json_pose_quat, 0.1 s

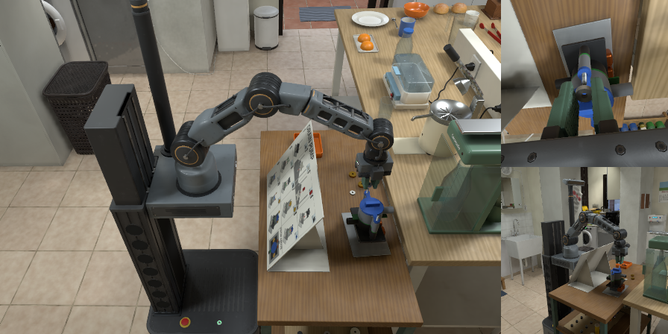R 614 -100 1069, 1 0 -100, 100 7 1, 18. Base. Camera 301 -969 1964, -4 72 -69, 100 2 -4
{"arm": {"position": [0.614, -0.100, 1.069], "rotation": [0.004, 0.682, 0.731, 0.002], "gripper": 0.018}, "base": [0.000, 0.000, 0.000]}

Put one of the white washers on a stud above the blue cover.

{"arm": {"position": [0.614, -0.100, 1.063], "gripper": 0.000}}
